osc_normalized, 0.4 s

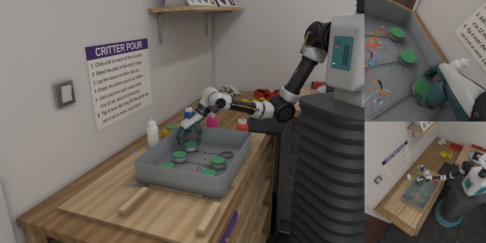R 520 -324 51, 0 0 -100, 100 -8 0, 51, tips 15 14 125, 24 80 125, 6 80 125, -10 42 56, -22 41 51. Base. Camera 878 871 568, -25 -92 -32, -96 28 -4

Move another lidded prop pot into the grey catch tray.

[0.000, 0.000, 0.000, 0.000, 0.000, 0.000, -0.24, -0.001, -0.087, 0.006, 0.003, 0.053, 0.002, 0.000, 0.062, 0.007, 0.000, 0.000, 0.000, 0.000, 0.000, 0.000, 0.000, 0.000, 0.000]
